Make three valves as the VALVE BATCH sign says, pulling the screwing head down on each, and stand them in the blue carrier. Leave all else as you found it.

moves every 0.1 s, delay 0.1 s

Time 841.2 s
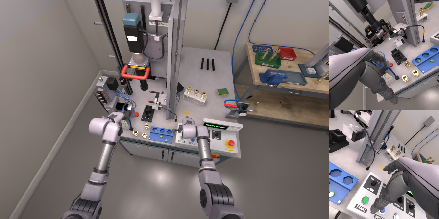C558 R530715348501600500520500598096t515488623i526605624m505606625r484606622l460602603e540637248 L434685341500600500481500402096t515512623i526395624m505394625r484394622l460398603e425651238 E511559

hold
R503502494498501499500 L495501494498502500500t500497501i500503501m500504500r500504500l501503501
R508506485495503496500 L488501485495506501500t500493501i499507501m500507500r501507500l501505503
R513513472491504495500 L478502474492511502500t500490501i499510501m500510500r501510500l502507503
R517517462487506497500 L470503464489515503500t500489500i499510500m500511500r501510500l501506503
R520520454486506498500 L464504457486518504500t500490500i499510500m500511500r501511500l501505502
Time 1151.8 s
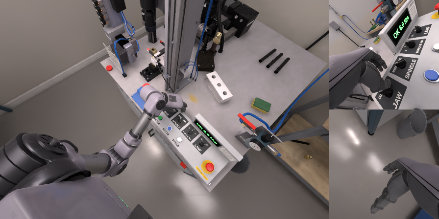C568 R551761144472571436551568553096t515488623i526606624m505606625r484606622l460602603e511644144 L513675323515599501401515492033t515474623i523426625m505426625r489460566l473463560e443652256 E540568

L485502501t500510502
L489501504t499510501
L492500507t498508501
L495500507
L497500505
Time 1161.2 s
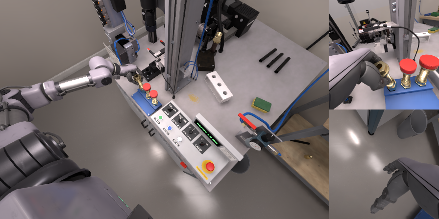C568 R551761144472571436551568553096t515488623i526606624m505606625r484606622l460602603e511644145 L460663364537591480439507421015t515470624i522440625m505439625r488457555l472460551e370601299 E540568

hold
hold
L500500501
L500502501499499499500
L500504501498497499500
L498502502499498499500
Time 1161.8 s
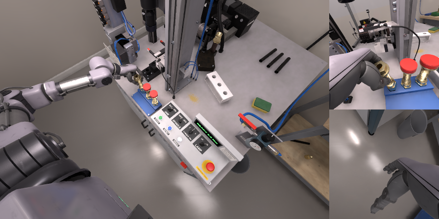C568 R551761144472571436551568553096t515488623i526606624m505606625r484606622l460602603e511644145 L460664364537591480439507421015t515470624i522440625m505439625r488457555l472460551e370603299 E540568

L496500503
L495498503
L496499502
L500499500501500503500
L503498499502500506500
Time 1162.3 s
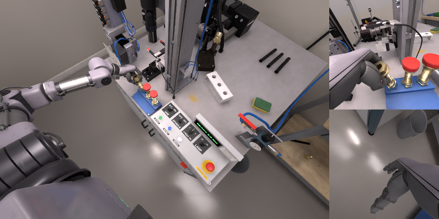C568 R551761144472571436551568553096t515488623i526606624m505606625r484606622l460602603e511644144 L459665364538590479441507420015t515470624i522440625m505439625r488457555l472460551e370602299 E540568

L506498498502500507500
L506499498502500506500
L506499498502500506500
L505499499502500506500
L505499499502500505500
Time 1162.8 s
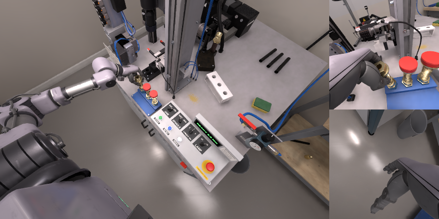C568 R551761144472571436551568553096t515488623i526606624m505606625r484606622l460602603e511644145 L461665364528594483440504420015t515470624i522440625m505439625r488457555l472460551e374611296 E540568

L506499498501500505500
L505500498501500504500
L503502499
L501503500500500500500
L501504501i499517493m500522488
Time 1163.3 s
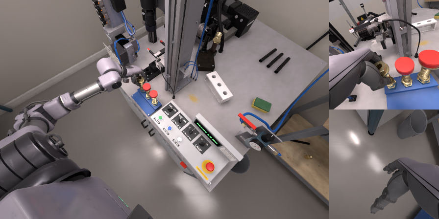C568 R551761144472571436551568553096t515488623i526606624m505606625r484606622l460602603e511644145 L463666363521597486440501420015t515470624i522440625m505439625r488457555l472460551e379620293 E540568

L500504501
L500504500
L499504500499500499500
L499504501
hold
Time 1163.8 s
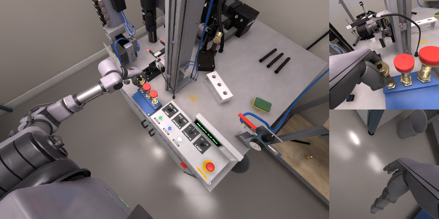C568 R551761144472571436551568553096t515488623i526606624m505606625r484606622l460602603e511644145 L464669363522596485440502420015t515470624i522440625m505439625r488457555l472460551e381622291 E540568

L500501500
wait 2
L500500500t504469487i499514495m500519490
Lt501486496i500506498m500508496
Lt500501500i500499500m500501500
Lm500499500
L500500500i500499500
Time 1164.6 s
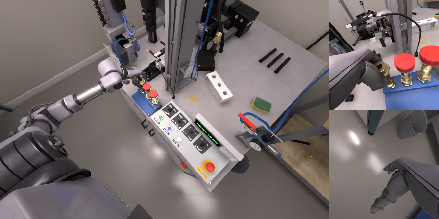C568 R551761144472571436551568553096t515488623i526606624m505606625r484606622l460602603e511644145 L464669363523596485440501420017t515471624i522439625m505439625r488457555l472460551e381622291 E540568

Lt500500499i500499500m500499500
Lt500501500i500498500m500498500
L499498501t500504500i501494500m500493500r500501502l500501502
L493491505t500508500i501491500m500489499r500501505l500501504
L487484510t500509500i501489500m500489500r500503506l500501504
L483483512501500502500t500510500i501489500m500489500r500502506l500501505
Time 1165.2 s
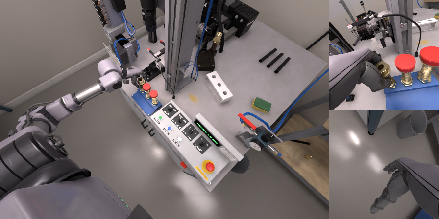C568 R551761144472571436551568553096t515488623i526606624m505606625r484606622l460602603e511644145 L463668364523596485440501420030t515476624i522432625m505432625r488458557l472461553e379619293 E540568

L481487511502501505500t500509500i501489500m500491500r500501505l500501504
L474496509504502512500t500506500i501493500r500500504l500501504
L464504510506503520500l500501502
L455512510508502526500
L449516510509502528500r500500501
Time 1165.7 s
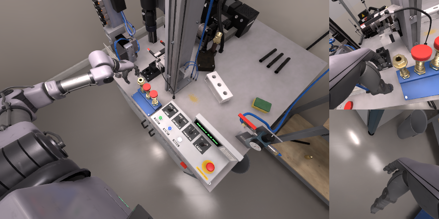C568 R551761144471571436551568553096t515488623i526606624m505606625r484606622l460602603e511644144 L448664370505599490438495421054t515488624i524418625m505419625r489460565l473462559e371602300 E540568

L446519511508501526500
L445519515507500521500
L447518523506495512500
L451515532505489503500
L460513541504481493500
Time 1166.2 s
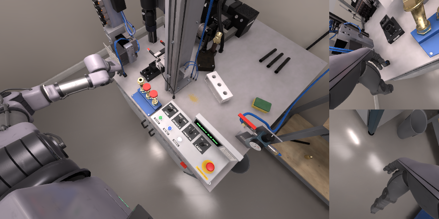C568 R551761144472571436551568553096t515488623i526606624m505606625r484606622l460602603e511644144 L419673379466594503444483419055t515488624i524418625m505419625r489460566l473462559e370603297 E540568

L467512549505473485500
L475511550505471482500
L480512546504473483500
L485515539503477486500
L491517530503483490500
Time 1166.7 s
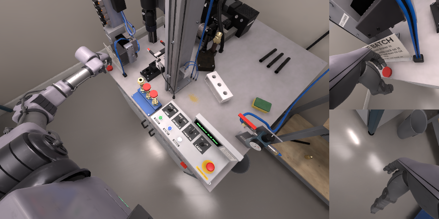C568 R551761144472571436551568553096t515488623i526606624m505606625r484606622l460602603e511644144 L402679403489599499483497402055t515488624i524418625m505419625r489460566l473462559e382615302 E540568

L496519518502490494500
L499518508
L501512502501498499500
L501505501501499500500
hold
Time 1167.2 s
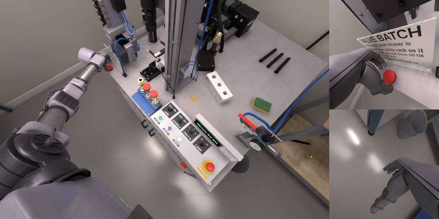C568 R551761144472571436551568553096t515488623i526606624m505606625r484606622l460602603e511644144 L400688412500600499500499400055t515488624i524418625m505419625r489460566l473462559e397621308 E540568

hold
L502506500t500498500i500502500m500502500
L502512500t500494500i500505500m500505500
L501511501
L501506501t500495500i500505500m500505500
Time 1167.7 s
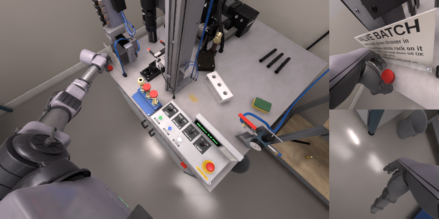C568 R551761144472571436551568553096t515488623i526606624m505606625r484606622l460602603e511644144 L400691412500600500500500400051t515487624i523420625m505421625r489460566l473462559e399622308 E540568

L500503500t500496500i500505500m500505500
Li500505500m500505500
Lt500496500i500505500m500505500
Lt500499500i500505500m500501500
Lt500501500i500505500m500499500
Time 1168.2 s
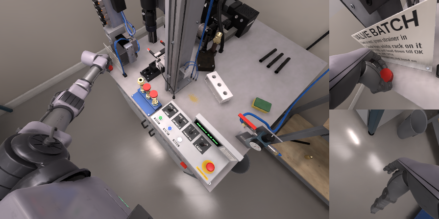C568 R551761144472571436551568553096t515488623i526606624m505606625r484606622l460602603e511644144 L400692412500600500500500400039t515482624i523428625m505428625r489460566l473462559e401623309 E540568

Lt500497500i500501500m500502500
Lt501490499i500503499m500505499r500499498l500500499
Lt501484497i500505498m500507498r500500497l500500497
L500500500t501484497i500506499m500507498
L500499500t501484497i499507499m500507498r500500497
L500496500m500508498r500500497l500500498
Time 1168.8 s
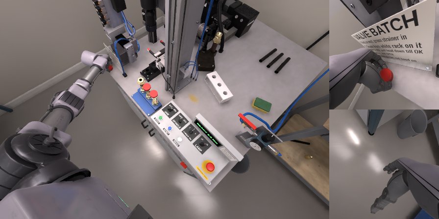C568 R551761144472571436551568553096t515488623i526606624m505606625r484606622l460602603e511644144 L400692412500600500500500400037t515480624i523429625m505429625r489460563l473462557e401623309 E540568

L500489499l500500498
L501484498500499499500r500500497l500500498
L504482494499495497500l500499498
L509483488498490496500
L515481481497486495500r500499498l500499498
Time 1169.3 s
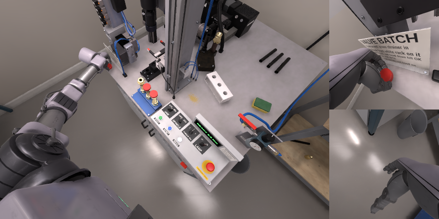C568 R551761144472571436551568553096t515488623i526606624m505606625r484606622l460602603e511644144 L402685410502600499505499400036t515480624i523429625m505429625r489460559l473462554e395621307 E540568

L520479476497483494500
L524477472499480493500
L526476469500478493500r500499498l500499499
L529476465500477492500
L533473463501478491500
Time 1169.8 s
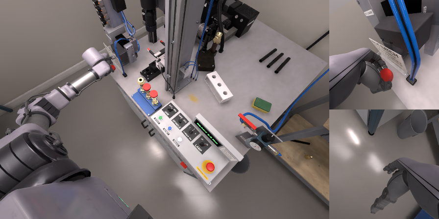C568 R551761144472571436551568553096t515488623i526606624m505606625r484606622l460602603e511644145 L414673396514599501539495408036t515480624i523429625m505429625r488458557l472461552e381617299 E540568

L537471462503482491500
L540471463503490492500
L546472465502504493500
L548474470501519496500
L549475475501529498500
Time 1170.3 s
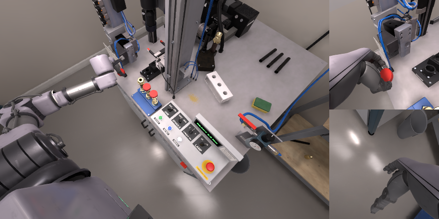C568 R551761144472571436551568553096t515488623i526606624m505606625r484606622l460602603e511644145 L436658376527596509551493414036t515480624i523429625m505429625r488458556l472460551e374611295 E540568

L550477477502535499500
L543484481503534500500
L535490484503531500500
L525496488503525498500
L516501493503518497500
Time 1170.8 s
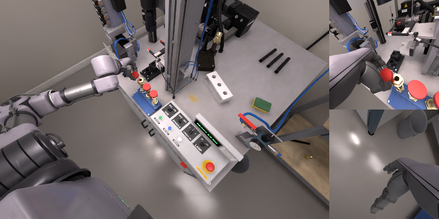C568 R551761144472571436551568553096t515488623i526606624m505606625r484606622l460602603e511644145 L458649365529596497497498400036t515480624i523429625m505429625r488458556l472460551e373609296 E540568

L509508496502512498500
L504513498
L502510500500502499500
hold
L499500501500500500500
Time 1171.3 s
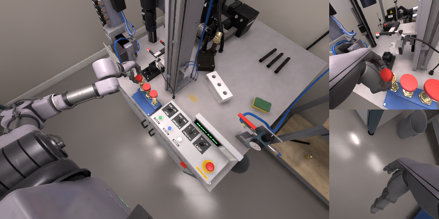C568 R551761144472571436551568553096t515488623i526606624m505606625r484606622l460602603e511644145 L461653363531595495482500402036t515480624i523429625m505429625r488458556l472460551e374613294 E540568

hold
hold
L501502501
L501504501
L503503500
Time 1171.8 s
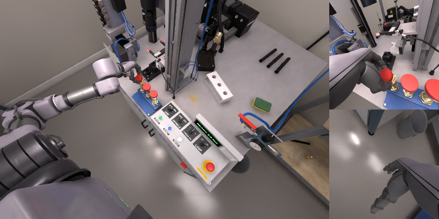C568 R551761144472571436551568553096t515488623i526606624m505606625r484606622l460602603e511644144 L461654363531595495482500402036t515480624i523429625m505429625r488458556l472460551e374613293 E540568

L505501499
L505500500500499501500
L505501500501499503500
L504502500502500507500
L504502499502500512500
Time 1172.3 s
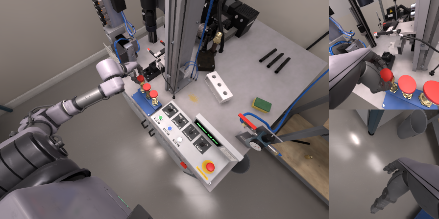C568 R551761144472571436551568553096t515488623i526606624m505606625r484606622l460602603e511644144 L463655363527596496483501401036t515480624i523430625m505429625r488458556l472460551e381623290 E540568

L504503499502500515500
L505504499502500515500
L503505499502500513500
L501505500502500511500
L500505500
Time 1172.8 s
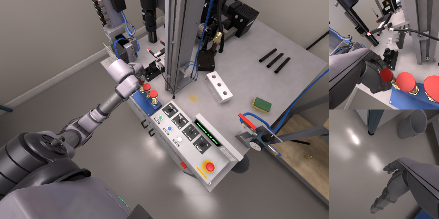C568 R551761144472571436551568553096t515488623i526606624m505606625r484606622l460602603e511644144 L464657363504600500483500401036t515480624i523430625m505429625r488458556l472460551e405641284 E540568

L499505500500500503500
hold
L499502500
hold
L499502500500500500500
hold
Lt502488498i500506499m500506498r500499500
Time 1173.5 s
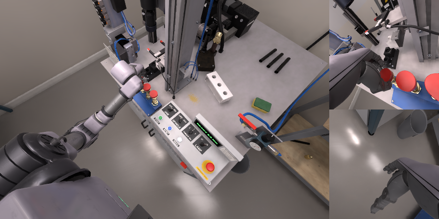C568 R551761144472571436551568553096t515488623i526606624m505606625r484606622l460602603e511644144 L464658363500600500483500401036t515480624i523430625m505429625r488458556l472460551e410644283 E540568

L500500499t501495499i500502499m500502499
L500499499t499500500i500499500m500499500r500501500
L500499500t499501500r500501500
Li500499500m500499500
Lt500501500i500499500m500499500
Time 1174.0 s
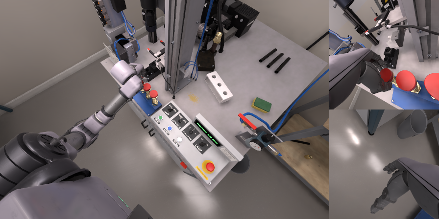C568 R551761144472571436551568553096t515488623i526606624m505606625r484606622l460602603e511644144 L464658363500600500483500401039t515482624i523428625m505428625r488458556l472460551e410644283 E540568

Lt500502500i500497500m500497500
Lt500506500i501493500m500493500r500501502l500501502
L500498500t500509500i501490500m500490500r500501505l500501504
L500490500t500510500i501489500m500489500r500501505l501502505
L499479500t500509500i501489500m500490500r500501506l500501505
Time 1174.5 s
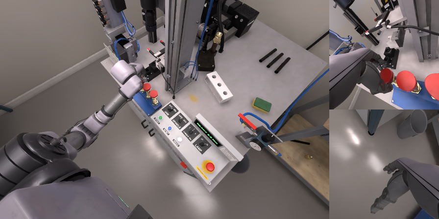C568 R551761144472571436551568553096t515488623i526606624m505606625r484606622l460602603e511644144 L464657363500600500483500401052t515488624i523421625m505421626r488459558l473461553e410643283 E540568

L494468503500499500500i501493500r500500505l500501504
L489460507500498500500t501502500r500500504
L486460509500497500500r500500503
L486468508499497500500
L489476506499497501500
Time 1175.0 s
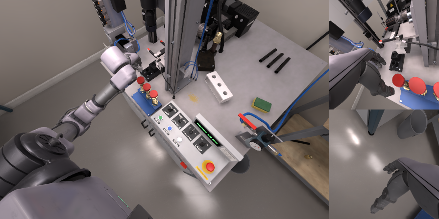C568 R551761144471571436551568553096t515488623i526606624m505606625r484606622l460602603e511644144 L460640365500600501486501401070t515496624i524411625m505411626r489460565l473463559e402634295 E540568

L492482505
L496491503500499500500
L498496501
hold
hold
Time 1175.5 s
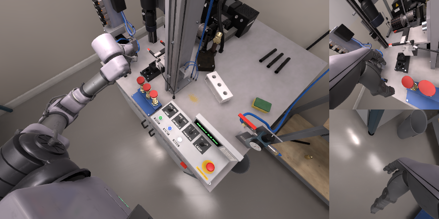C568 R551761144471571436551568553096t515488623i526606624m505606625r484606622l460602603e511644144 L456632367499600500489500401070t515496624i524411625m505411626r489460566l473463559e395625302 E540568

hold
hold
hold
hold
hold
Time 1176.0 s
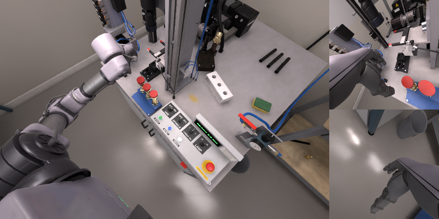C568 R551761144472571436551568553096t515488623i526606624m505606625r484606622l460602603e511644144 L456632367499600500489500401070t515496624i524411625m505411626r489460566l473463559e395625302 E540568

hold
hold
hold
hold
hold
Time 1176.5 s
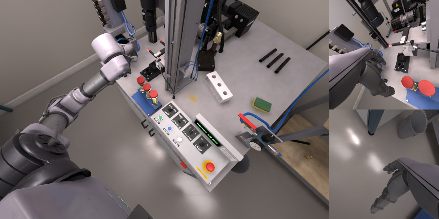C568 R551761144472571436551568553096t515488623i526606624m505606625r484606622l460602603e511644144 L456632367499600500489500401070t515496624i524411625m505411626r489460566l473463559e395625302 E540568

done
